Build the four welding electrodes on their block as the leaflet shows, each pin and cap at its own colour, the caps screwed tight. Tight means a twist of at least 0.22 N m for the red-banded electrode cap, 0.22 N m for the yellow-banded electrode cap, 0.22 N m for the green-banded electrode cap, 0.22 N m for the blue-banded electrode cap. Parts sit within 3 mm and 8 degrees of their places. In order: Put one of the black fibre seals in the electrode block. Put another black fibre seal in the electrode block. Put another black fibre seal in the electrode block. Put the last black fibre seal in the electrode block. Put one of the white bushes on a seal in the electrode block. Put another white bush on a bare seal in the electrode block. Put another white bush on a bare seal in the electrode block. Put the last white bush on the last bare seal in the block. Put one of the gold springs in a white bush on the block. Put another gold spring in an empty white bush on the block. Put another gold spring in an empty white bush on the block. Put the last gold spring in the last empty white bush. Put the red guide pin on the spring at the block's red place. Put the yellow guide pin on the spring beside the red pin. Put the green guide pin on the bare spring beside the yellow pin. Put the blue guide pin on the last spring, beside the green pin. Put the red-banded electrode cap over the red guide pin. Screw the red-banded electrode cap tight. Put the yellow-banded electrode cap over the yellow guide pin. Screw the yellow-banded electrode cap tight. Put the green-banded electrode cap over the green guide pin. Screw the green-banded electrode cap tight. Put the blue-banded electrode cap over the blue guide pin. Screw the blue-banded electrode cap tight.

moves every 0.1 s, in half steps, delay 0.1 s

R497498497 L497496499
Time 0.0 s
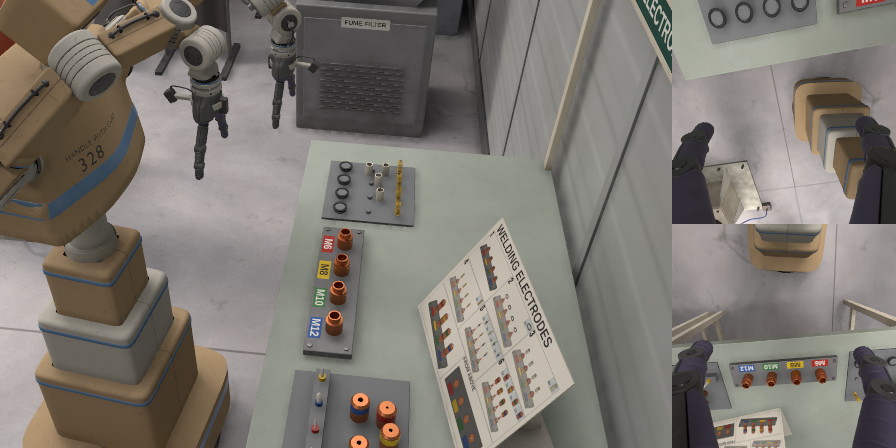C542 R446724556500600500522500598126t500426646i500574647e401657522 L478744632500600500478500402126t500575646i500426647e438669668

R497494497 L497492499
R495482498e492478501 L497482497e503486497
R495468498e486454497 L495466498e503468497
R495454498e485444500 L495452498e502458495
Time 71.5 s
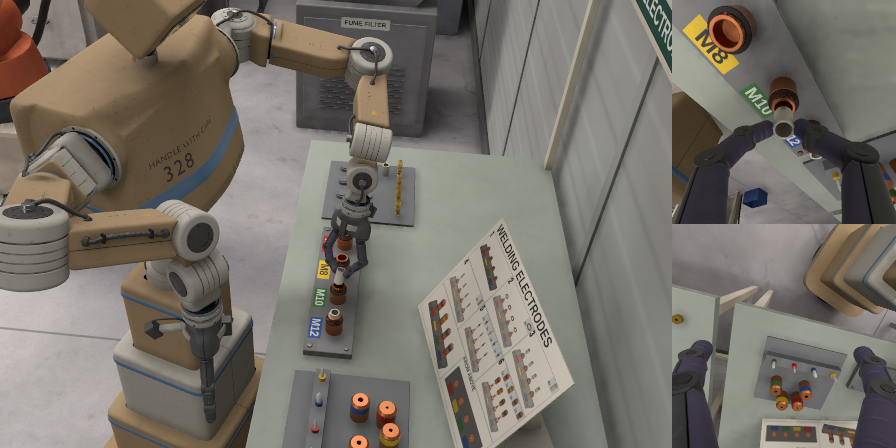C542 R461743430500600500488500599126t500426646i500574647e415652408 L515785534486597479582500443015t500516645i500484646e525693597

L500498504
hold
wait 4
L498500501
L497504499
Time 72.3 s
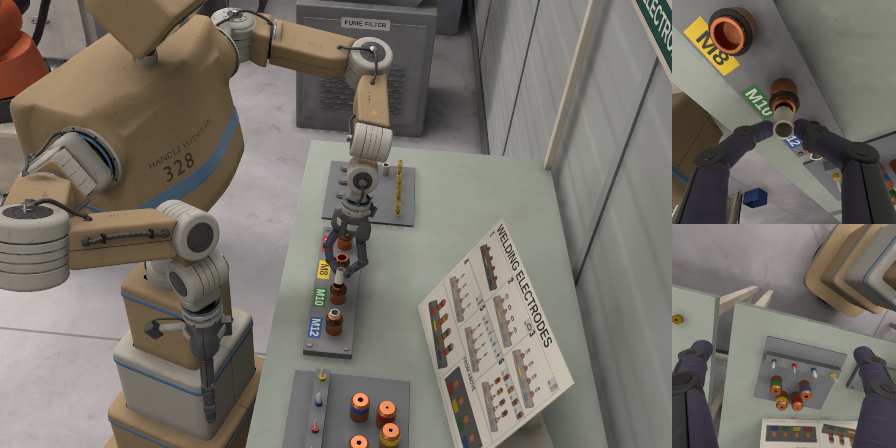C542 R461743430500600500488500599126t500426646i500574647e415652408 L515785534486597479582500443015t500516645i500484646e525694598

L497506499
L498506501
L499504503
L499502503
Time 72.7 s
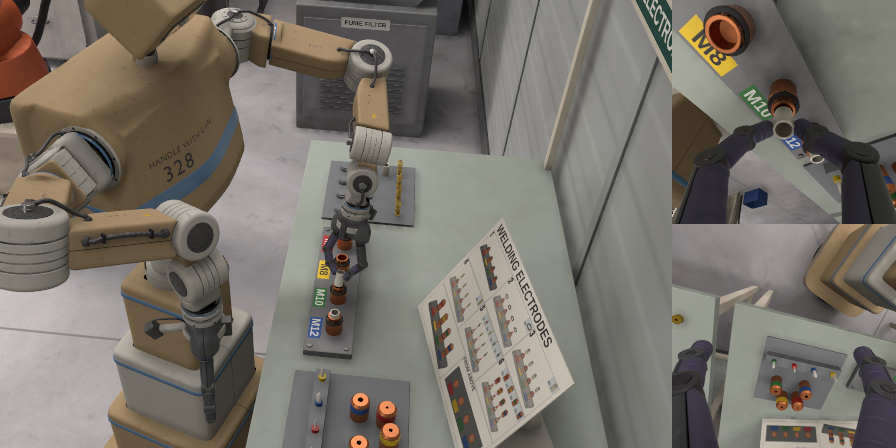C542 R461743430500600500488500599126t500426646i500574647e415652408 L515787534485597479582500443015t500516645i500484646e524695597

L499500503
L500500504
L499500503505500496500
L496500502508500494500
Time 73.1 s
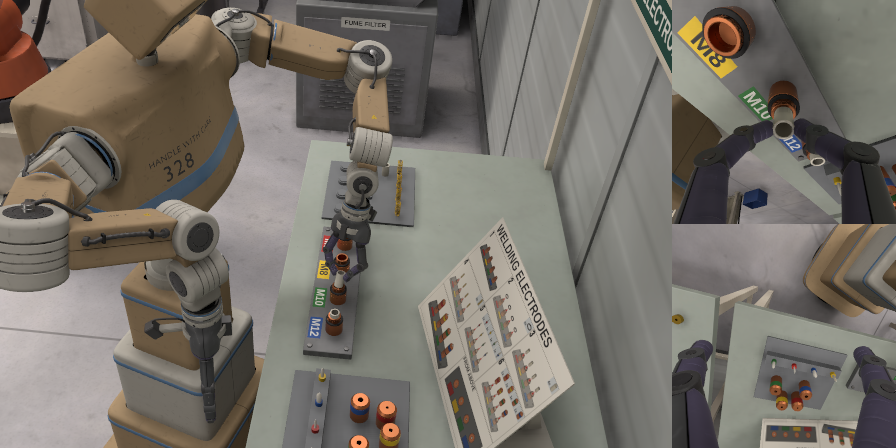C542 R461743430500600500488500599126t500426646i500574647e415652408 L515787534486597479582500443015t500516645i500484646e524695597

L495500498511500491500
L494500496515500489500
L493502494516500487500
L493504494518500486500
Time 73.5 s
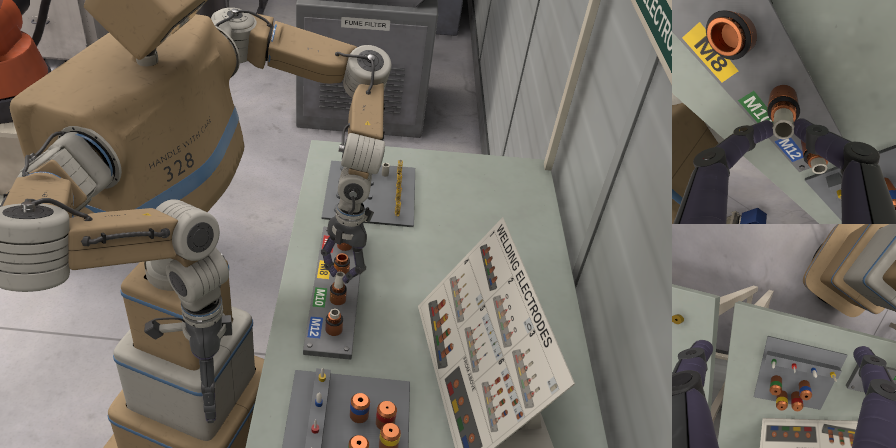C542 R461743430500600500488500599126t500426646i500574647e415652408 L514788533492599489582500443015t500516645i500484646e524694590

L494504496517500488500
L495504498512500493500
L496504500507492495500
L497504503503476497500
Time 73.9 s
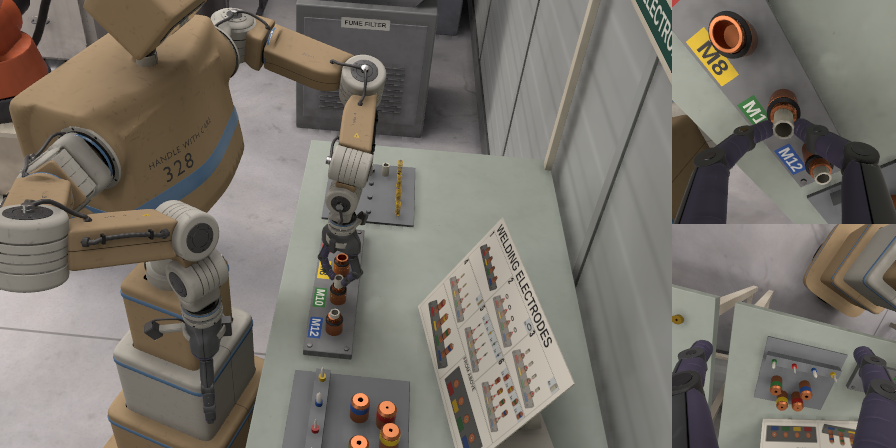C542 R461743429500600500488500599126t500426646i500574647e415652408 L514790532500600499583500444015t500516645i500484646e521694579

L499502503501466497500
L499502503500462500500
L498500501500460500500
L499500503500462500500
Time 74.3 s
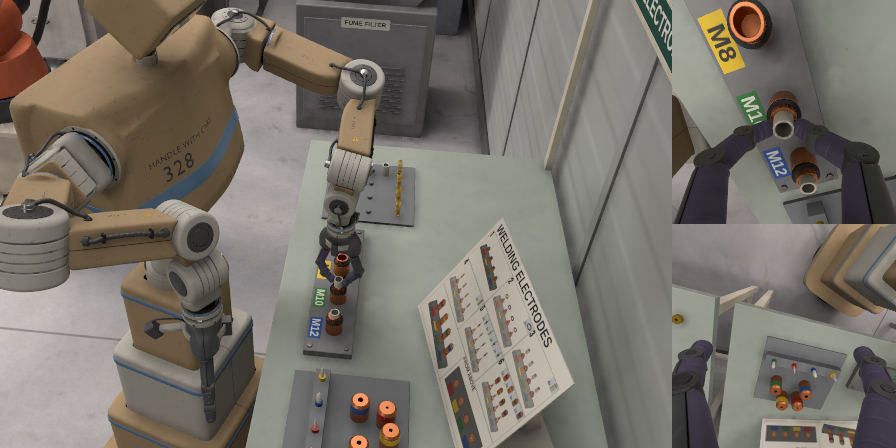C542 R461743430500600500488500599126t500426646i500574647e415652408 L514791532501600500593499463015t500516645i500484646e520696578

L499500503500462500500
L499500503500462500500
L499500503500462500500
L497504503500462500500
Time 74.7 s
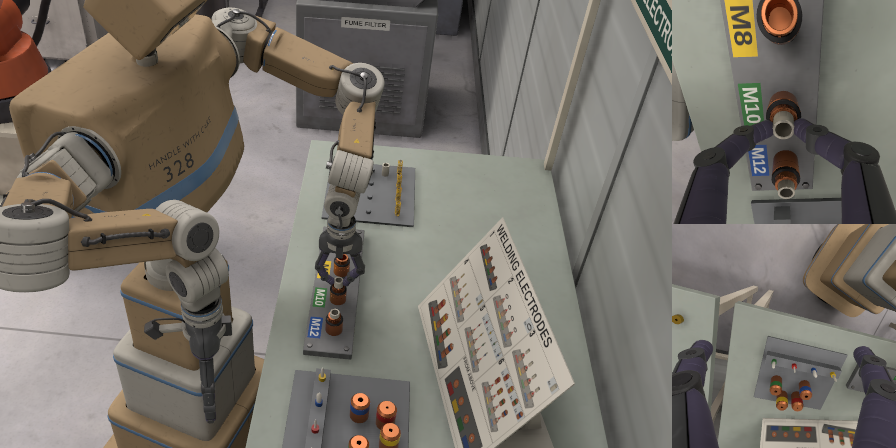C542 R461743429500600500488500599126t500426646i500574647e415652408 L514791532501600501600499495015t500516645i500484646e520698579

L497506503500470500500
hold
L499498503497498499500
hold
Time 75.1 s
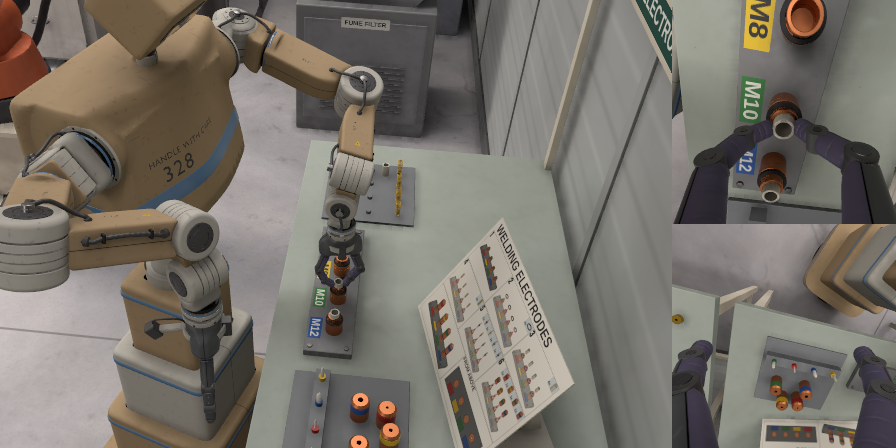C542 R461743429500600500488500599126t500426646i500574647e415652408 L514792532500600501599499512015t500516645i500484646e519700579

L499496503500500500500
hold
hold
Lt500496499i500505499
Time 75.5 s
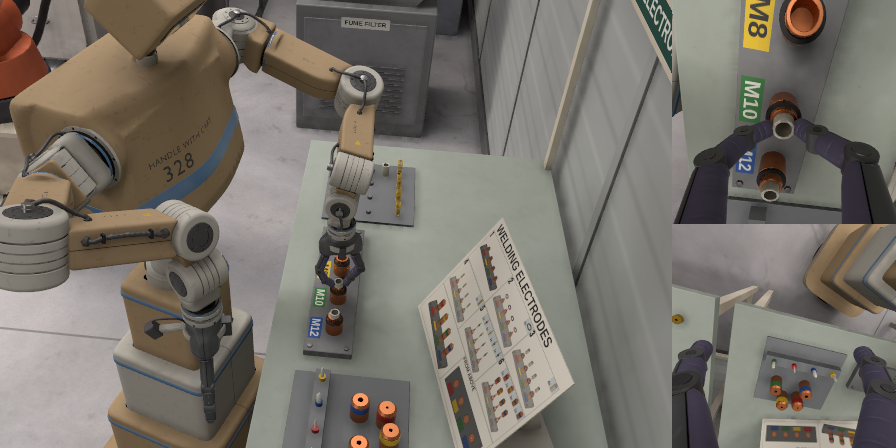C542 R461743430500600500488500599126t500426646i500574647e415652408 L514792532501600501599499513015t500516645i500484646e519700579

Lt500499500i500501500
Lt500502500i500498500
Lt500504500i500496500
hold
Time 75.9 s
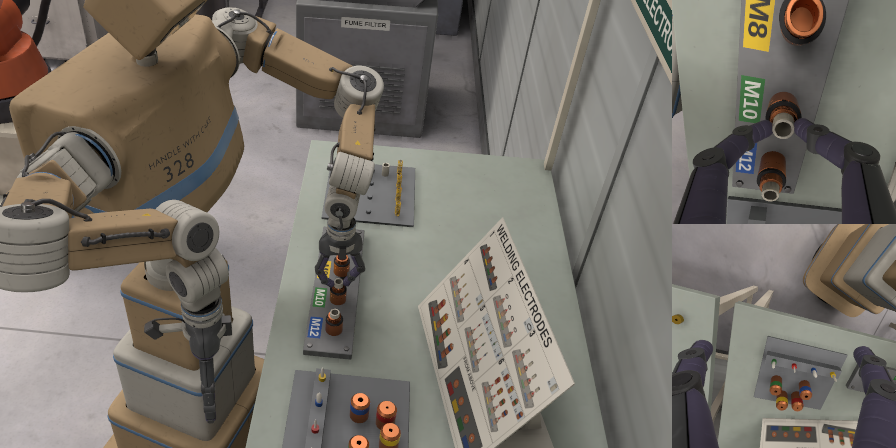C542 R461743429500600500488500599126t500426646i500574647e415652408 L514792532501600501599499512018t500517646i500482646e519700579

hold
Lt500502500
Lt500502500i500499500
L497488503t500504500i500497500e503482497
L497468503e507462497
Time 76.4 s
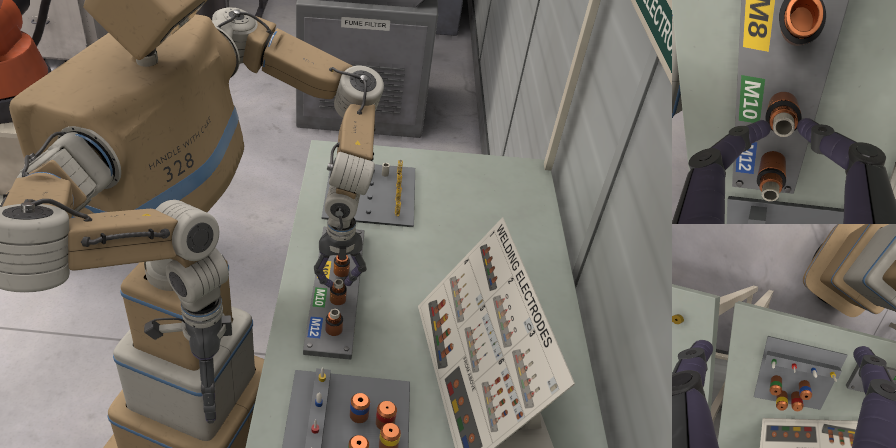C542 R461743429500600500488500599126t500426646i500574647e415652408 L514792532501600501599499512025t500521646i500480646e519700579

L503454523500496500500i500497500e515448515
L509452557500490500500e523446549
L513466586500488500500e523464575
L517488600501488502500e518484592
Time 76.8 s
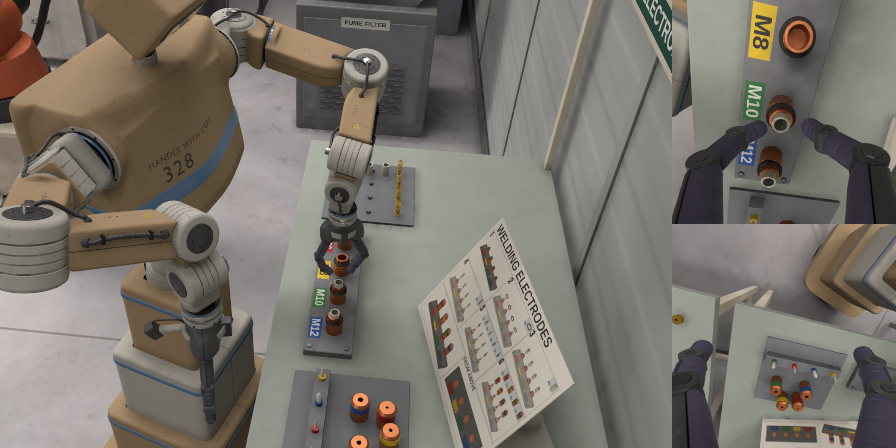C542 R461743429500600500488500599126t500426646i500574647e415652408 L515784537501600500599499516031t500524646i500477646e523690584

L516502604501488502500
L517506606501488502500
L516506604500486500500
L515504605500486500500
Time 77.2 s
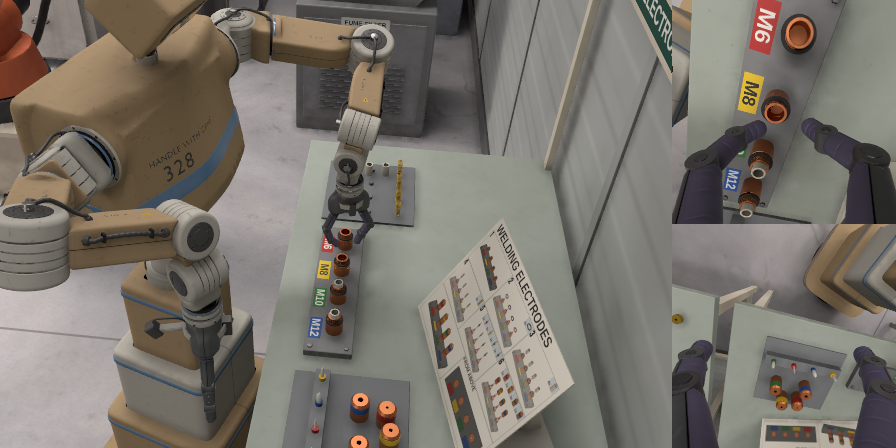C542 R461743430500600500488500599126t500426646i500574647e415652408 L518783556501600500597499524031t500524646i500476646e525688605

L516504604500488500500
L517506606501488502500
L517506606503488501500
L517506606502486499500
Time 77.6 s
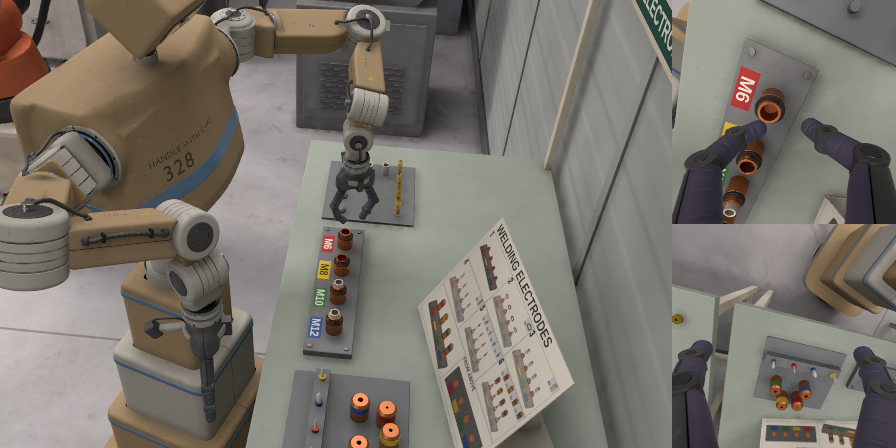C542 R461743430500600500488500599126t500426646i500574647e415652408 L522785579500600500594500533031t500524646i500476646e521688628

L516506602500486500500
L516506604500488500500
L516506602500488500500
L516504604502486499500
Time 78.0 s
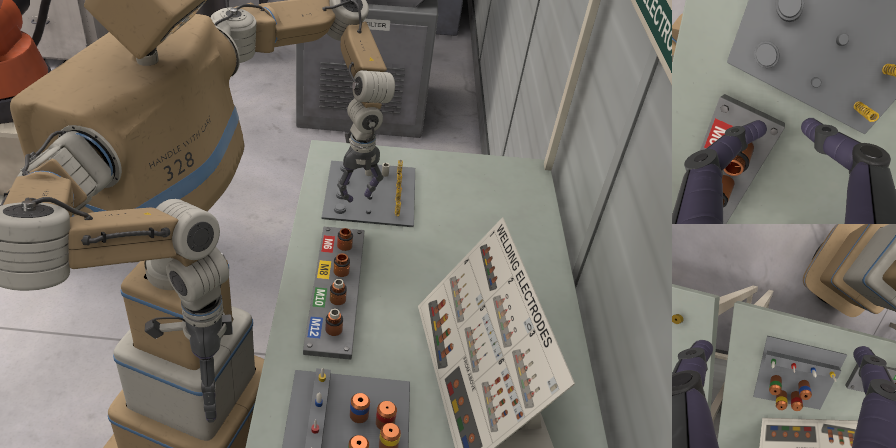C542 R461743430500600500488500599126t500426646i500574647e415652408 L526787605500600500590500544031t500524646i500476646e510688647

L517504606502486499500
L516504602500488500500
L516506602499488498500
L516506604501486497500
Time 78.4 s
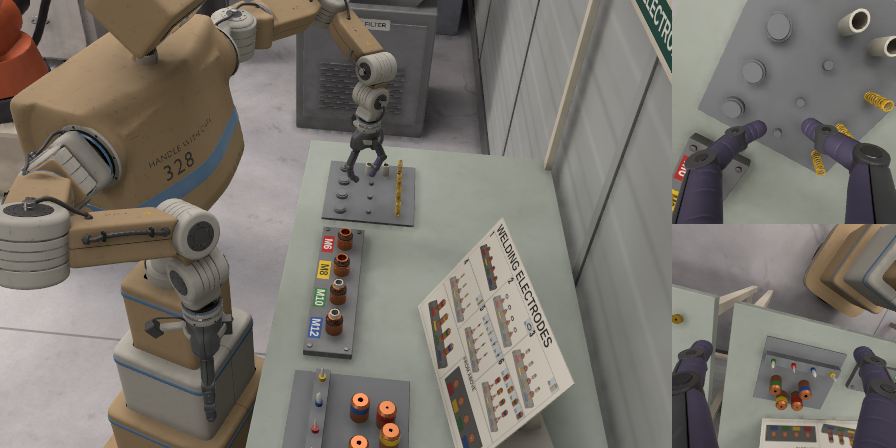C542 R461743430500600500488500599126t500426646i500574647e415652408 L530788627499600500585501552031t500524646i500476646e499687658

L513504592502488499500
L512504578502490499500
L507506558502494499500
L506506539
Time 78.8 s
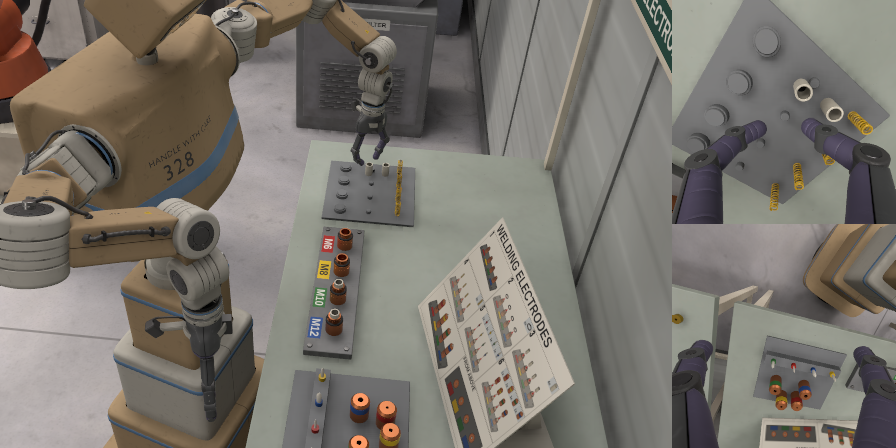C542 R461743430500600500488500599126t500426646i500574647e415652408 L534790647500600499580501559031t500524646i500476646e493687662

L501504523
L498504510
L499502503
hold
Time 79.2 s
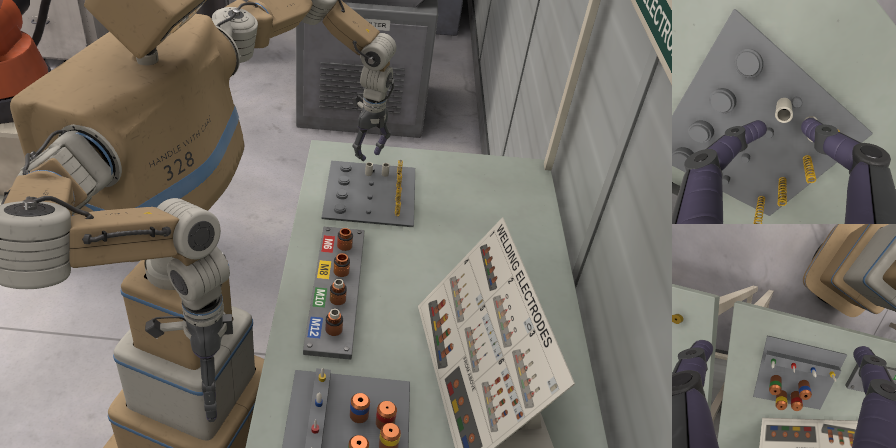C542 R461743430500600500488500599126t500426646i500574647e416652408 L535792654500600500580500560031t500524646i500476646e493687662

hold
hold
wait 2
L496496495
hold
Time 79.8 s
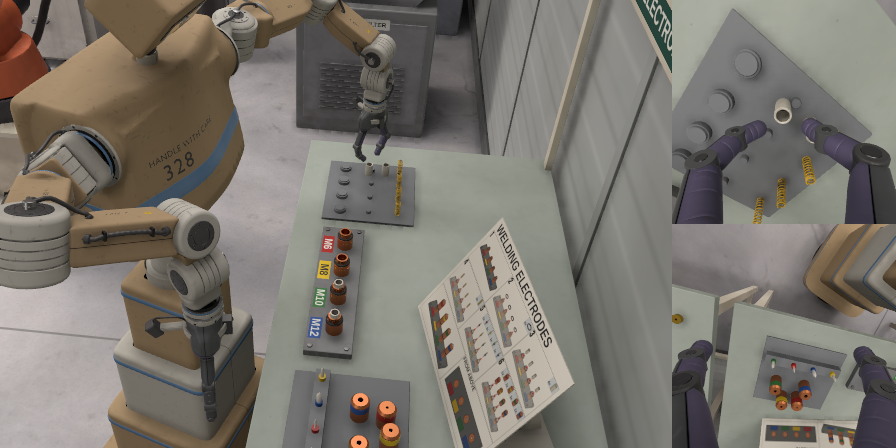C542 R461743430500600500488500599126t500426646i500574647e416652408 L535793654500600500580500560031t500524646i500476646e494687662

L497496497
hold
hold
L497508499
L497520499
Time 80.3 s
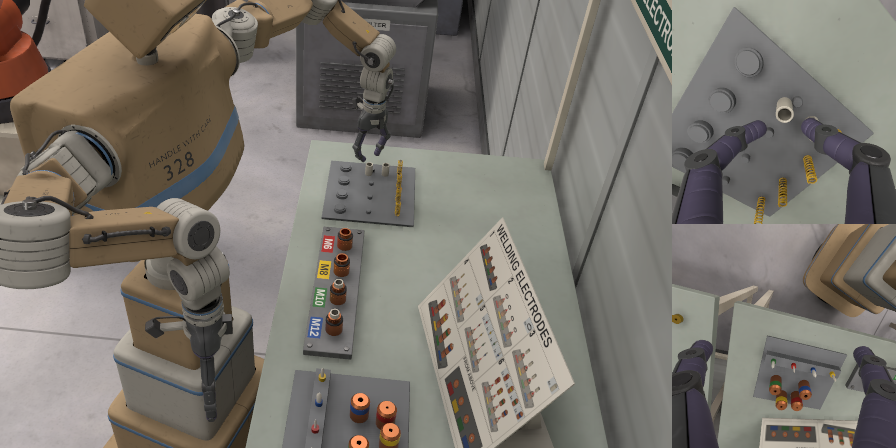C542 R461743430500600500488500599126t500426646i500574647e416652408 L535792653500600500580500560031t500524646i500476646e493687662

L497526499
L498524501
L498520501
L496514500t500495500i500505500e511502491
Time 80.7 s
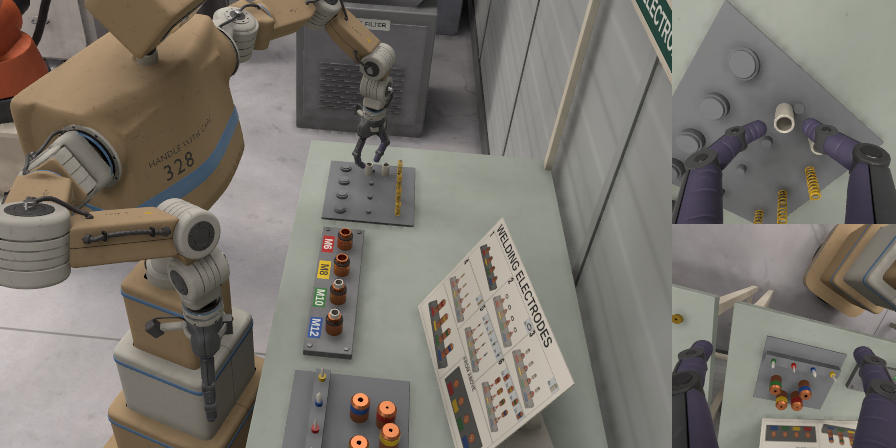C542 R461743430500600500488500599126t500426646i500574647e416652408 L535798653500600500580500560031t500524646i500476646e496689660

L497508499t500499500i500502500
Lt500496499i500507499
L496498500t500496500i500504500
hold
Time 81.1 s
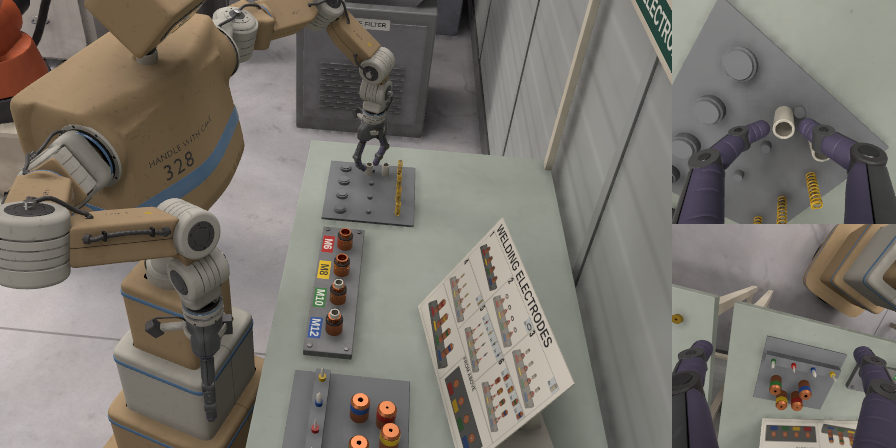C542 R461743430500600500488500599126t500426646i500574647e416652408 L535801653500600500580500560024t500521645i500480646e497690659

Li500503501
Lt500496501i500504501
Lt500498499i500503499
Lt500495498i500508497
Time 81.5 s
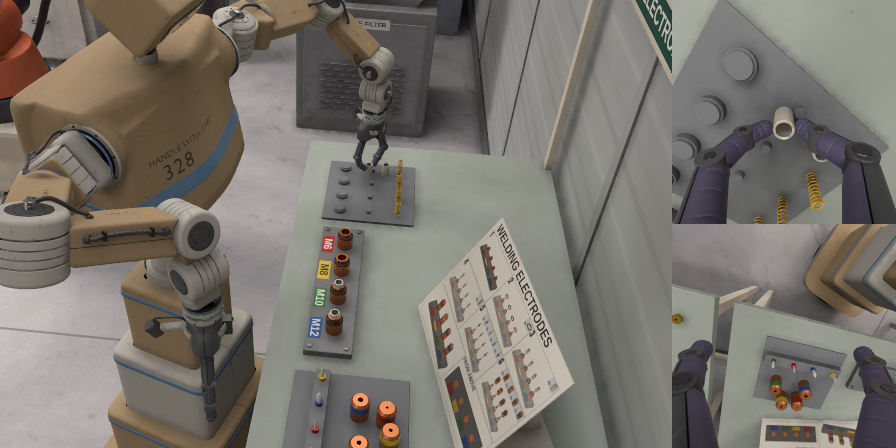C542 R461743430500600500488500599126t500426646i500574647e416652408 L535801653500600500580500560017t500517646i500483647e497690659

Lt500492496i500512494
Li500512495
L497494499t500492497
L497478497
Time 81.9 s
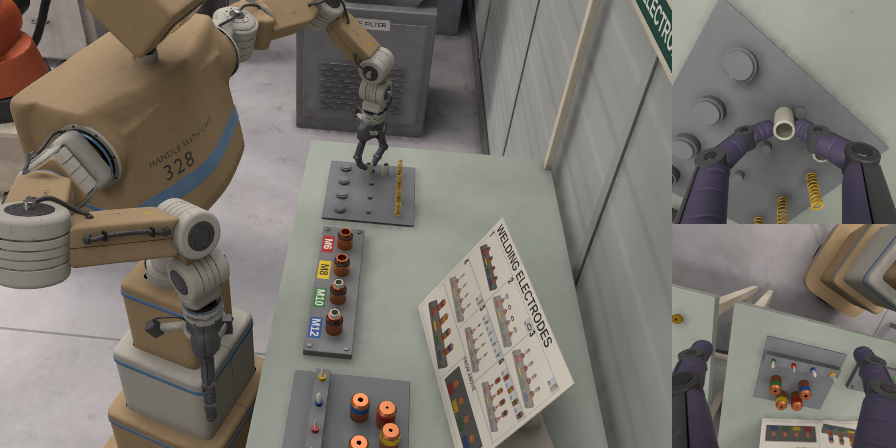C542 R461743430500600500488500599126t500426646i500574647e416652408 L535801653500600500580500560015t500516645i500485646e497690659

L496458491499500498500
L490448461497500497500
L481450430494500496500
L478464409494500496500
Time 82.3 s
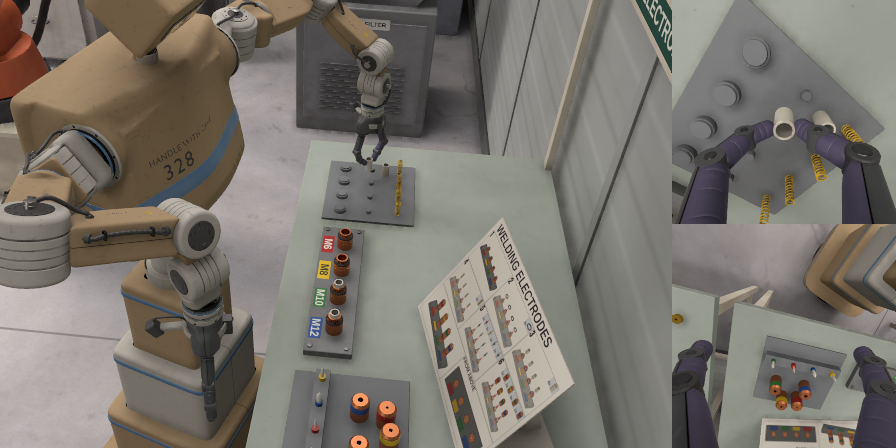C542 R461743430500600500488500599126t500426646i500574647e416652408 L533793648502600499580500560015t500516645i500485646e494687662

L476480399494500496500
L477486395492500497500
L476486397492500497500
L474488400492500497500
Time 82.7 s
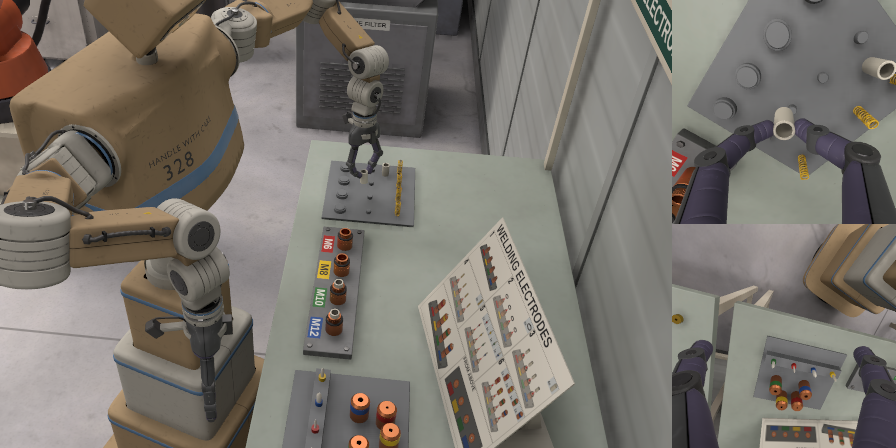C542 R461743430500600500488500599126t500426646i500574647e416652408 L529788626505600494580500560015t500516645i500485646e494686662

L476488399491500495500e538502471
L476486397491500495500
L476486397494500496500
L474488398494500496500
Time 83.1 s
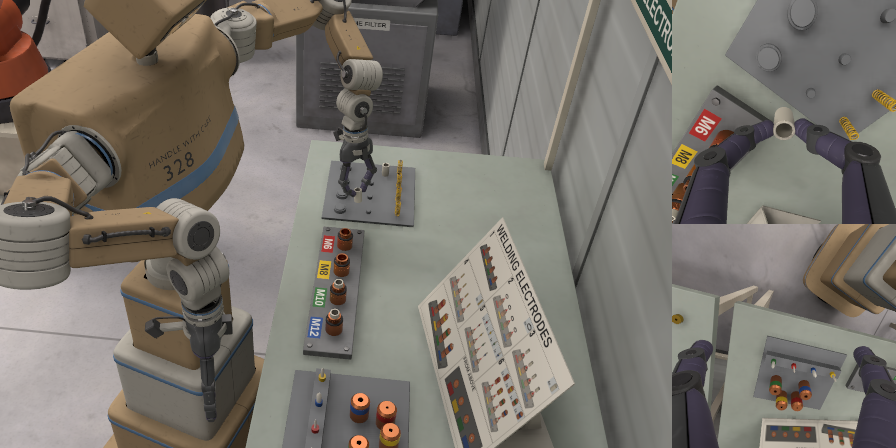C542 R461743430500600500488500599126t500426646i500574647e416652408 L525786607508599490580500560015t500516645i500485646e501687656

L476488399493500494500
L474486400491500495500
L475486402492500497500e550504420
L476488399492500497500
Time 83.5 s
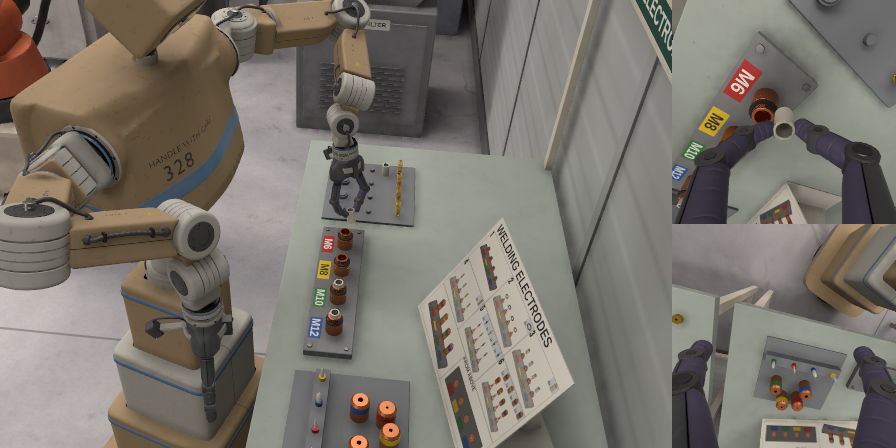C542 R461743430500600500488500599126t500426646i500574647e416652408 L520784584512598485580499560015t500516645i500485646e513690643

L477488401494500496500
L478492414494500496500
L482498434494500496500
L487504455
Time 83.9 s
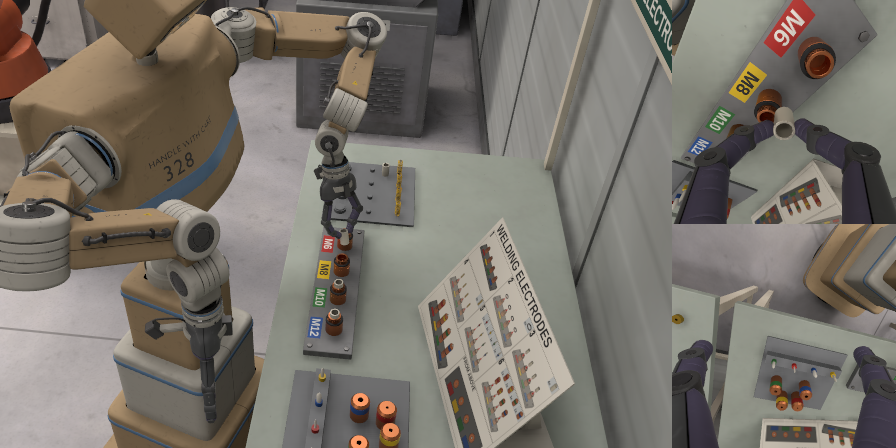C542 R461743430500600500488500599126t500426646i500574647e416652408 L516783562515597480580500561015t500516645i500485646e522692623

L492506471
L494508487
L497506497
hold
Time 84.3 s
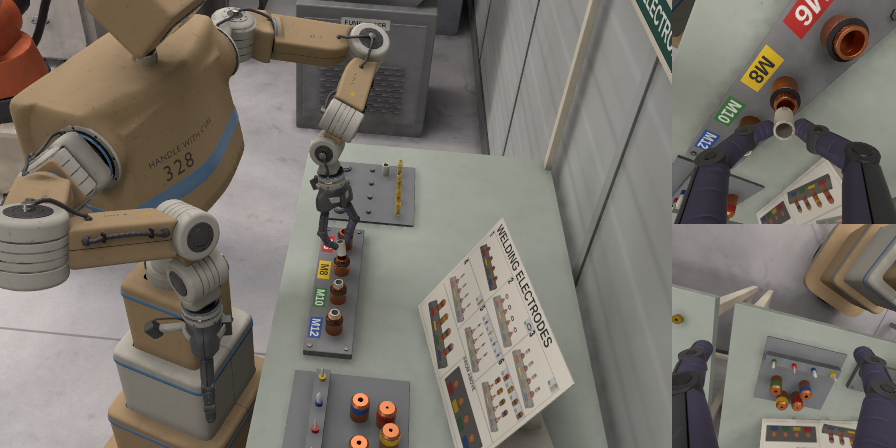C542 R461743430500600500488500599126t500426646i500574647e415652408 L514785556516597479580500561015t500516645i500485646e523694615

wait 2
L498498501
hold
L499500503
hold
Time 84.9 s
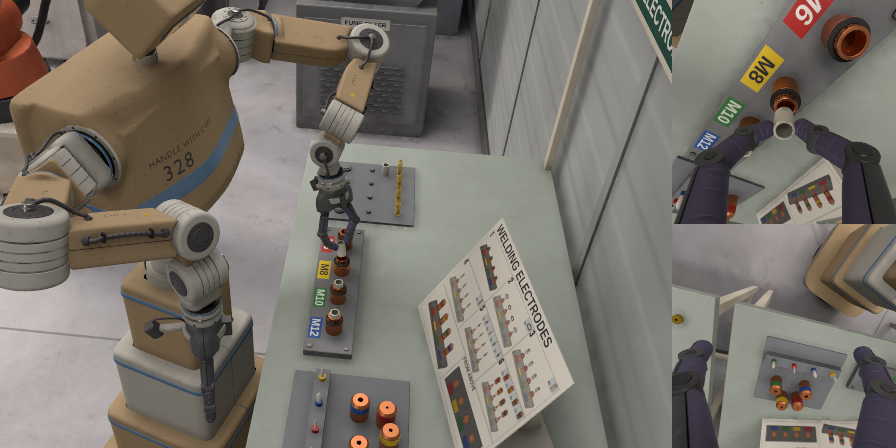C542 R461743430500600500488500599126t500426646i500574647e415652408 L514785556516597479580500561015t500516645i500485646e523694615

hold
L499498503
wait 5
L499500503
L501504502
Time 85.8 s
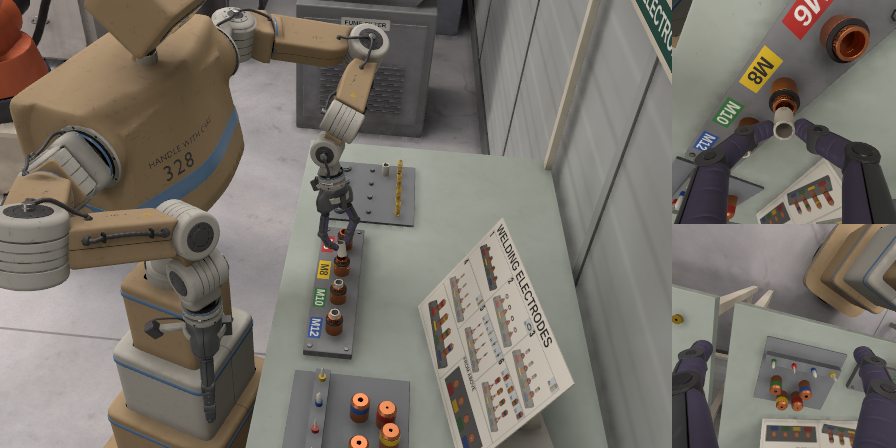C542 R461743430500600500488500599126t500426646i500574647e415652408 L514785556516597479580500561015t500516645i500485646e523695616

L501506502
L498504501t500491497i500510497
L496502502
L497502503
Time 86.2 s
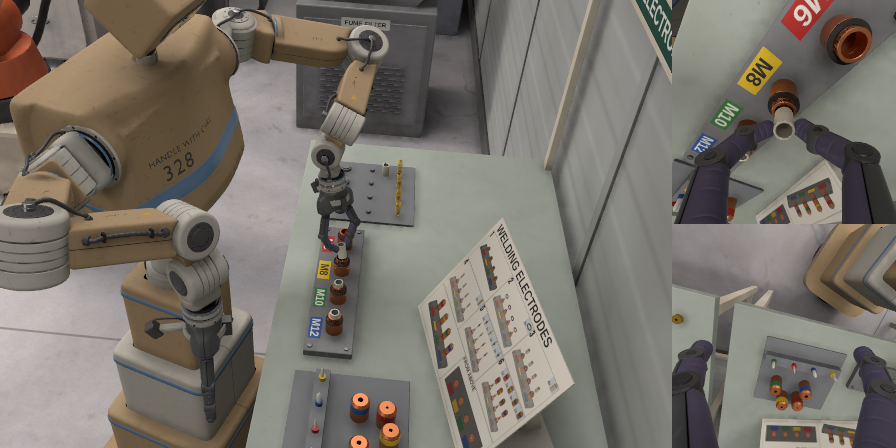C542 R461743430500600500488500599126t500426646i500574647e415652408 L515787556515597479580500561015t500516645i500485646e523696616

hold
L497500503503500501500
L498500501505500502500t500493497i500512495
L499500498509500505500
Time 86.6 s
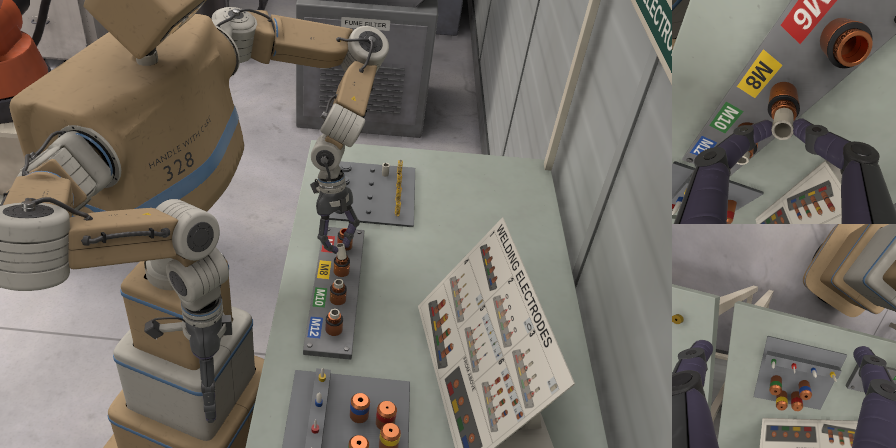C542 R461743430500600500488500599126t500426646i500574647e415652408 L514787556515597481580500561015t500515645i500484646e523696616

L501500497512500508500
L505500496516500511500
L504502494516500513500
L502502495516500513500e504490455
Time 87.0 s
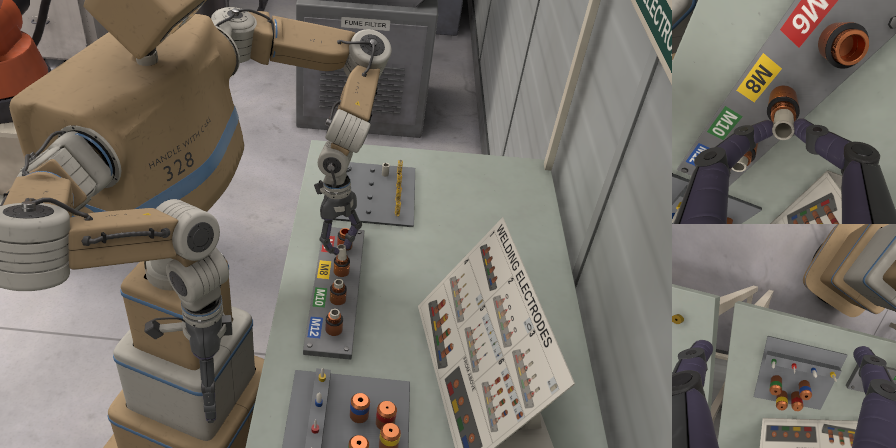C542 R461743430500600500488500599126t500426646i500574647e415652408 L515788556510599488580499560015t500516645i500484646e524695609

L502504495516500511500
L503504497510500509500
L500504500507508506500
L498504501503524503500
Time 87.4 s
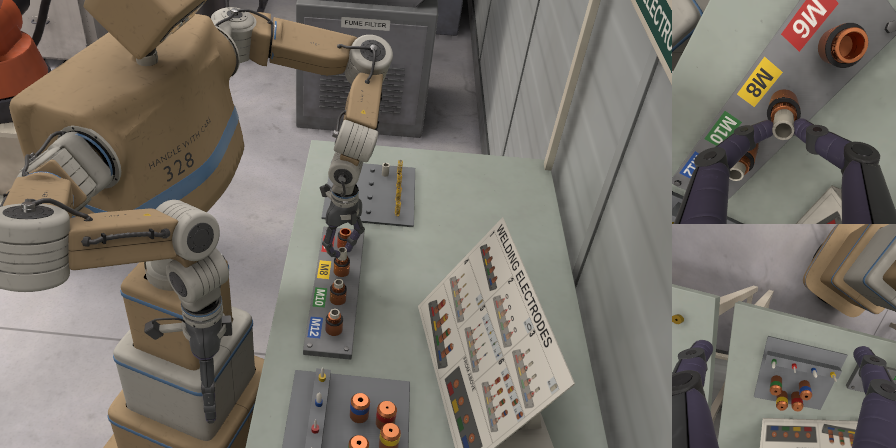C542 R461743429500600500488500599126t500426646i500574647e415652408 L516789555501600499580500560015t500516645i500484646e525694601

L499504503502536499500
L499502503499538498500
L499500503500538500500
L499500503500538500500
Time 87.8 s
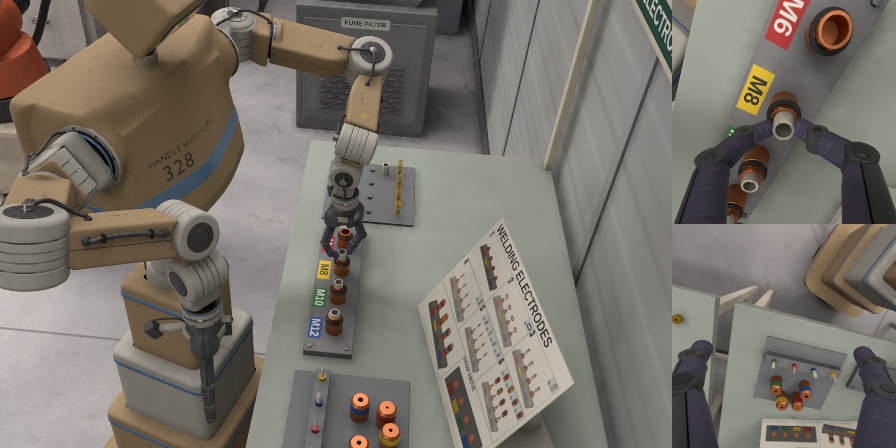C542 R461743430500600500488500599126t500426646i500574647e415652408 L516791555500600500593500538015t500516645i500484646e525694599

L498500501500538500500
L498498501500540500500
L499500503500540500500
L497504503498538501500e501490493
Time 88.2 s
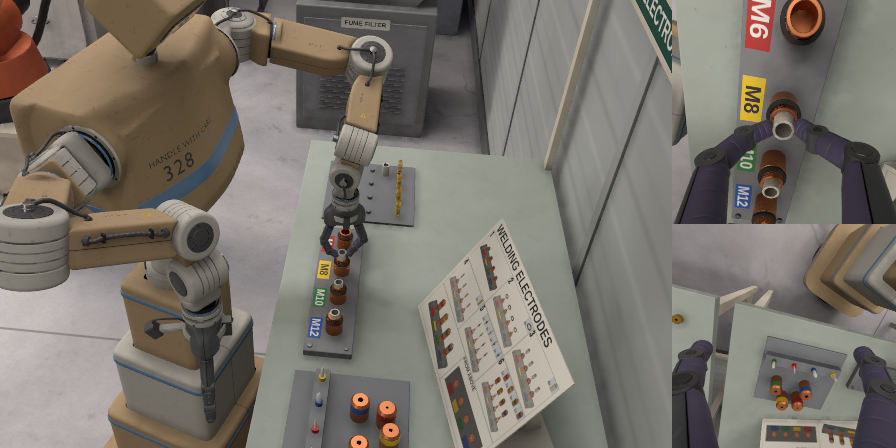C542 R461743430500600500488500599126t500426646i500574647e415652408 L516791554500600501599500513015t500516645i500484646e525693598

L499506503497528499500
L499502503499514498500
hold
hold
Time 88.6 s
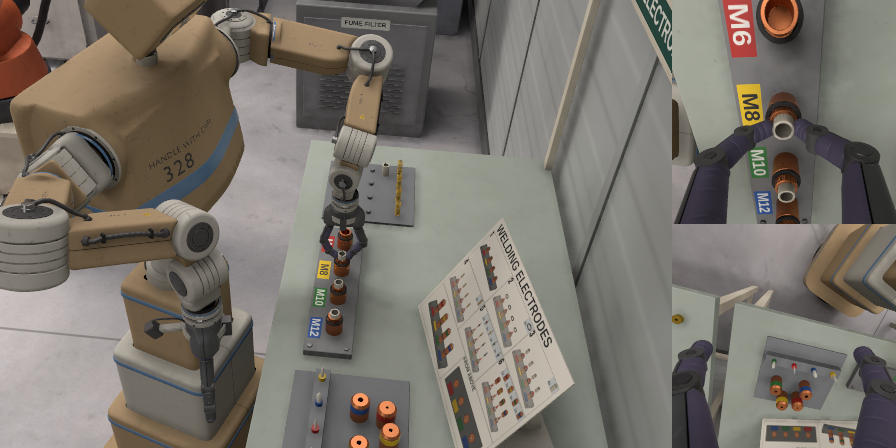C542 R461743430500600500488500599126t500426646i500574647e415652408 L516792554501600500600499492015t500516645i500484646e525692598

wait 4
Lt500496499i500506499
Lt500499500i500501500
Lt500502500i500498500
L498498505t500504500i500496500
hold
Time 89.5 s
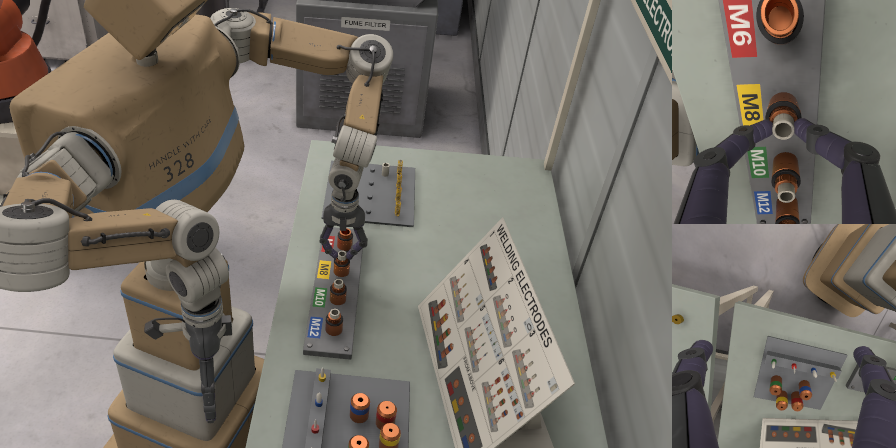C542 R461743430500600500488500599126t500426646i500574647e415652408 L516792554501600500600499492017t500517646i500483647e525692598

hold
Lt500502500i500498500
Lt500502500
L498486501t500504500i500496500
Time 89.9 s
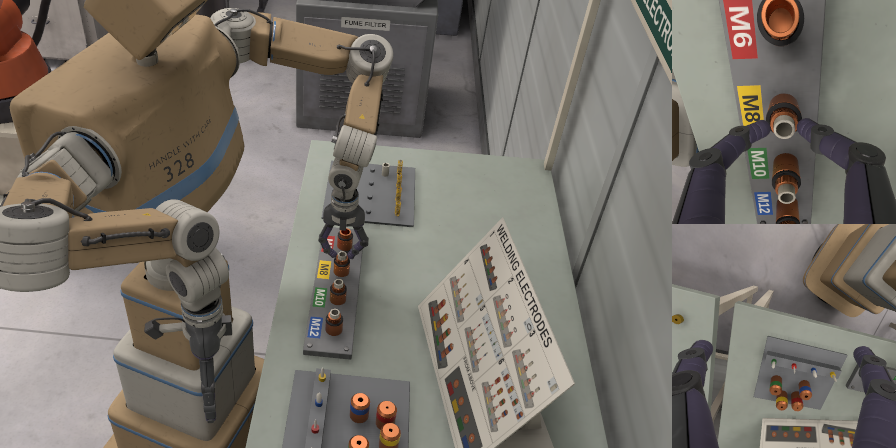C542 R461743430500600500488500599126t500426646i500574647e415652408 L516792555501600500600499492024t500521646i500480646e525692598

L498466501500502500500
L505454522500506500500
L516454558500512500500
L524468586501516502500
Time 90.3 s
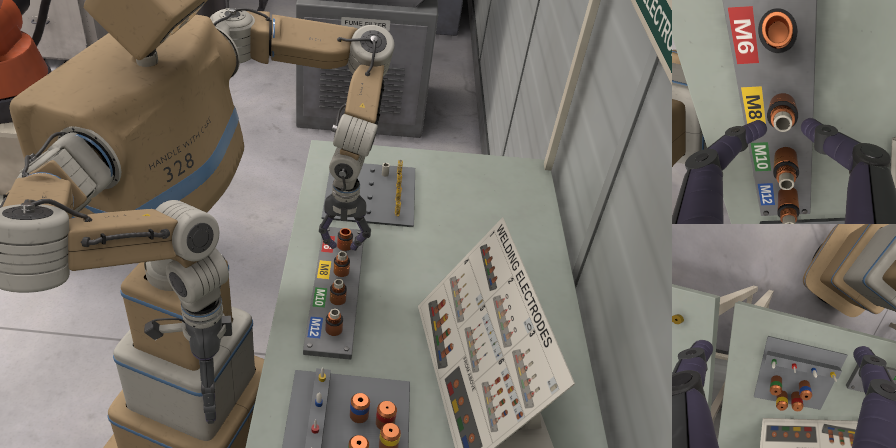C542 R461743429500600500488500599126t500426646i500574647e415652408 L517785558501600500599499489031t500524646i500476646e525688600

L527490599501518502500
L532502606500518500500
L532506604500518500500
L530508605500518500500
